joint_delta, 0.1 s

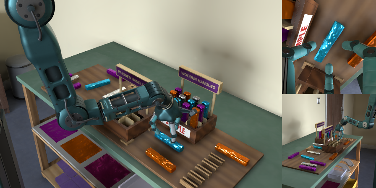R joints -5 5 95 21 -57 152, 491 77 75, 11 6 -99, -87 -48 -12, 64, tips 0 -40 153, 35 20 153, -35 20 153. Torso joints 787. Base. Camera 141 -757 834, 23 81 -55, 97 -26 2

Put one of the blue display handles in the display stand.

R499500493501507497500t500500500i500500500m500500500 B500500500
